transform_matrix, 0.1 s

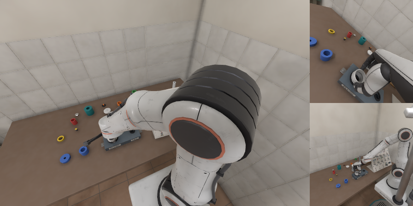R 472 211 68, 1 0 -100, 99 16 1, 31, tips 22 31 177, 21 102 178, 9 64 89, -14 61 79, -31 59 72. Base. Camera 15 125 737, 64 -28 -71, -40 -92 0
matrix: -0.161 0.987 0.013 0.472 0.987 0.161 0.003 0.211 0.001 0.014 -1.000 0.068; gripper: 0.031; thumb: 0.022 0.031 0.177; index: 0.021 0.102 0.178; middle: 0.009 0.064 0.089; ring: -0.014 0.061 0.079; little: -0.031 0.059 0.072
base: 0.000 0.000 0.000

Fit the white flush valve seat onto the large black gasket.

matrix: -0.083 0.996 0.014 0.472 0.997 0.083 0.002 0.211 0.000 0.014 -1.000 0.068; gripper: 0.016; thumb: 0.024 0.043 0.175; index: 0.023 0.090 0.176; middle: 0.009 0.063 0.089; little: -0.030 0.059 0.073
